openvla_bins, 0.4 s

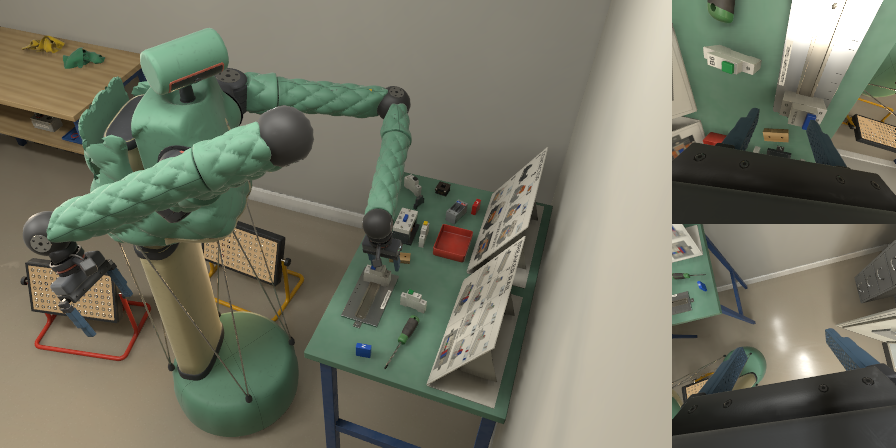R -482 184 1291, 40 79 46, -39 60 -69, 110. L 154 125 1904, 17 60 78, -91 -20 35, 67. Base. Camera 1534, -3 -72 -69

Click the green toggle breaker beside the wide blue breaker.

128 128 128 128 128 128 255 155 140 110 78 128 144 156 128 128 128
